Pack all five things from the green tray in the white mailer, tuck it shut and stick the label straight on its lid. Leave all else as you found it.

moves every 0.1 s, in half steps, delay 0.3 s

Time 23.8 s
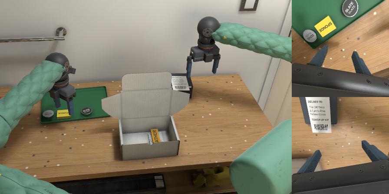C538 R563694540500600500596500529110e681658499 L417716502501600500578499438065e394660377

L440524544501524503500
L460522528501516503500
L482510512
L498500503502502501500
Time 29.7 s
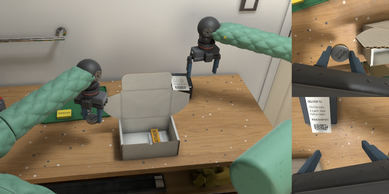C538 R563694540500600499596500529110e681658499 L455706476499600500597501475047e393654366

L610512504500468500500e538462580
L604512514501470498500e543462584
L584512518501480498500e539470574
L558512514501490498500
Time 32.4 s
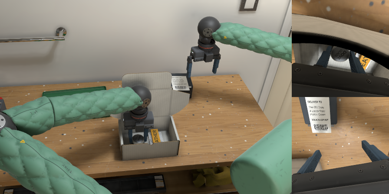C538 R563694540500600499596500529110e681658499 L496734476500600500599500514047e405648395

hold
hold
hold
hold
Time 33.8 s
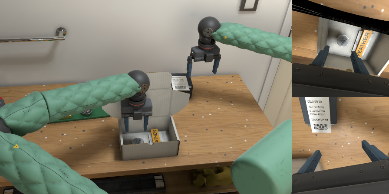C538 R563694540500600499596500529110e681658499 L491711472500600500599500514059e402642380

L386496506e475540455
L390498513e481534468
L392504524e487532484
L396510537e492524502
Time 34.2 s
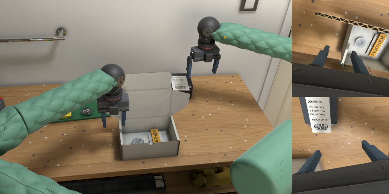C538 R563694540500600499596500529110e681658499 L471707471501600500599499514059e396649369

L405518552e499516523
L415522566e504508541
L423526579501498503500e511502560
L435528584e514500572
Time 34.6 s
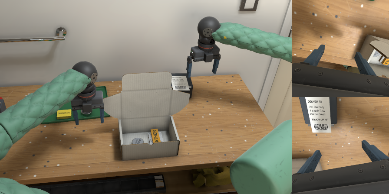C538 R563694540500600499596500529110e681658499 L445709477501600500599499515082e392656362

L439528592e519500583
L443526592e522502587
L443526592e526504592
L446524589e527506590
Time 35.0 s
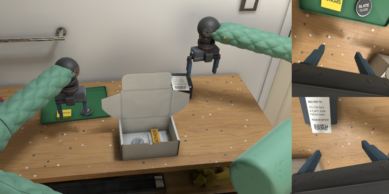C538 R563694540500600499596500529110e681658499 L430714491500600499599500515082e394656370

L458524570
L475520546502498501500
L490512522
hold
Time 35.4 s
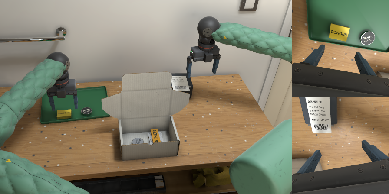C538 R563694540500600499596500529110e681658499 L416721512500600499599500516082e398657388

hold
hold
hold
hold
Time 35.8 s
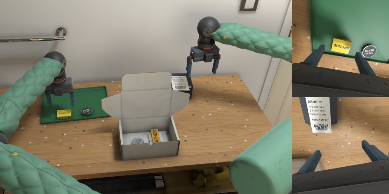C538 R563694540500600499596500529110e681658499 L414724517500600500599500516082e399658390

L503508499
L504518498
L504532498
L504538498502502501500e504514519
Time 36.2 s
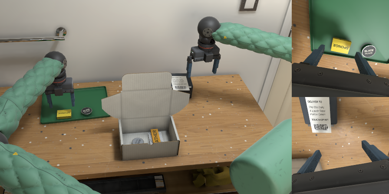C538 R563694540500600499596500529110e681658499 L414724517500600500599500516082e399658391

L504538498
L504530498
L504522498
L503514499
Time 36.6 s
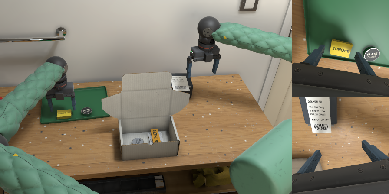C538 R563694540500600499596500529110e681658499 L414732517500600500599500515082e398661391

hold
hold
hold
L502496497500500500475
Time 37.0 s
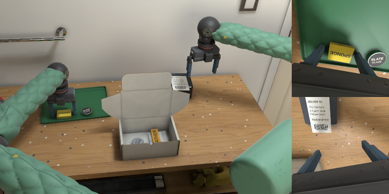C538 R563694540500600499596500529110e681658499 L414737517500600500599500515082e398662391

hold
hold
L503496499
hold
hold
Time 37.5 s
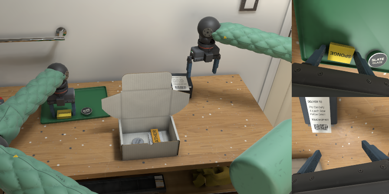C538 R563694540500600499596500529110e681658499 L414737517500600500599500515059e398662391

L501496498500500500496
hold
hold
hold
hold
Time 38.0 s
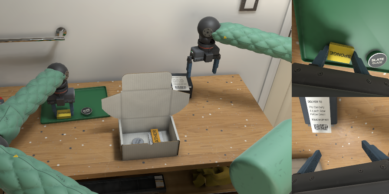C538 R563694540500600499596500529110e681658499 L414737517500600500599500515059e398663391

hold
L504494498
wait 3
L503484499
L506470494
L520450477
L535438454e498478477
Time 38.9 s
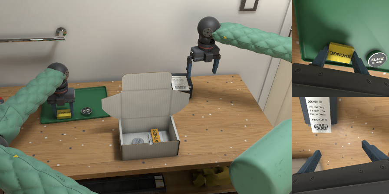C538 R563694540500600499596500529110e681658499 L414736517500600500599500515059e398662391

L550436432e494476462
L560444420e491482456
L563450417
L563448417
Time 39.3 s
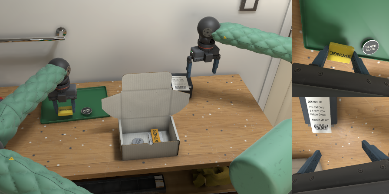C538 R563694540500600499596500529110e681658499 L419726510500600501599500515059e397659386

L563448420
L568450420e496488466
L575456423497500501500e501484474
L583460430e501486484
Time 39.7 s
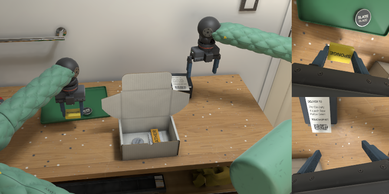C538 R563694540500600499596500529110e681658499 L432716494500600501599500515059e394657373

L594470438e504486498
L598480450498502499500e508480513
L606494463e515476532
L610502475e519472547
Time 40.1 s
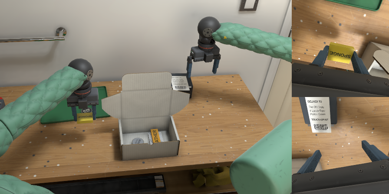C538 R563694540500600499596500529110e681658499 L450707477499600500599501515059e393653364

L613508489e526468563
L614510499e532464574
L613514510e541464587
L605514519e543468591
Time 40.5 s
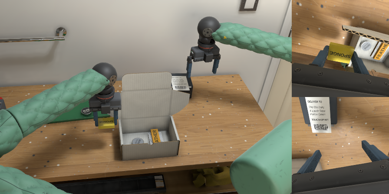C538 R563694540500600499596500529110e681658499 L469707472499600500599501515059e396649368

L583514519e538480580
L559510515e529488560
L529506507
hold
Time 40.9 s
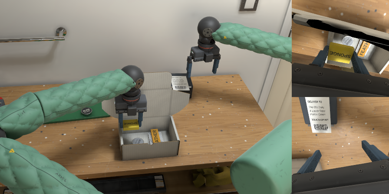C538 R563694540500600499596500529110e681658499 L493711475499600499599501515059e405640386

hold
hold
L501498498
hold
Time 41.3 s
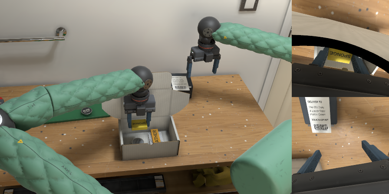C538 R563694540500600499596500529110e681658499 L497712476500600500599500515059e407639389

hold
L501498498
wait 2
L499514497
L498534496500502500500
L498562496e493530522
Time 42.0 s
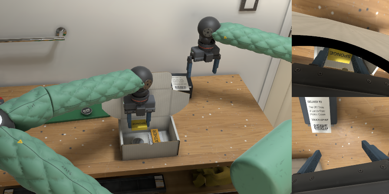C538 R563694540500600499596500529110e681658499 L496712476500600500599500515059e407639389

L499576497e495530526
L501574498e495528526
L501554498e498528525
L501534498e498522521
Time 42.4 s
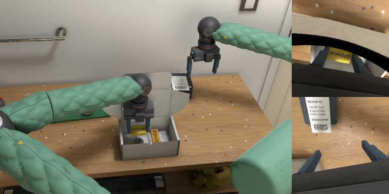C538 R563694540500600499596500529110e681658499 L496724476500600500599500514059e405644392

L501516498503500499512e501510513
L502504497e503504509
L502498497500500500500
hold
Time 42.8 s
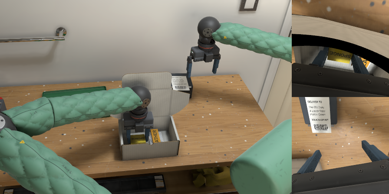C538 R563694540500600499596500529110e681658499 L496733476500600500599500514060e405647394

hold
L501498498
hold
hold
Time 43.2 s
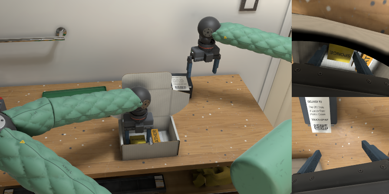C538 R563694540500600499596500529110e681658499 L496733476500600500599500514071e405647394

L501478498
L501454498
L502424497
L500408493e507470483
L481408482e497476465
L456424473e482496447
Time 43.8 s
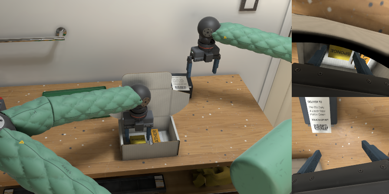C538 R563694540500600499596500529110e681658499 L496729476500600500599500514071e405646393

L425450476e471520440
L403470486e466534439
L395484495e468538443
L395488500e473536451
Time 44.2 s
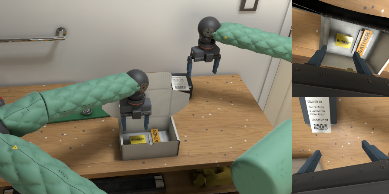C538 R563694540500600499596500529110e681658499 L492712473500600500599500514071e403641383

L397490503e478536461
L398492512e483530472
L401498523e488526485
L406502536e495518504
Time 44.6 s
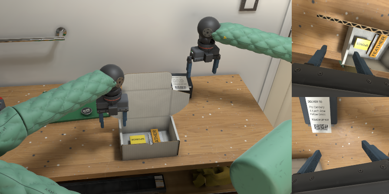C538 R563694540500600499596500529110e681658499 L467707471501600500599499514071e395650366

L422512556e502510530
L438520574e510500557
L462526590e519494580
L481530598e524492593
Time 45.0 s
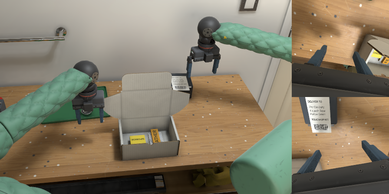C538 R563694540500600499596500529110e681658499 L447708477501600500599499514071e393655364

L497530602e531492605
L501528599e534496604
L503530600e537502606
L501530599e540506606
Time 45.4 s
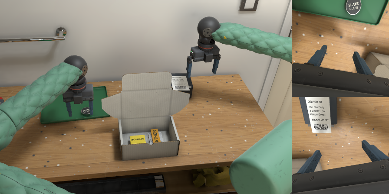C538 R563694540500600499596500529110e681658499 L439714496500600499599500514071e397653379

L501526575
L501522549
L504512522
L504502508
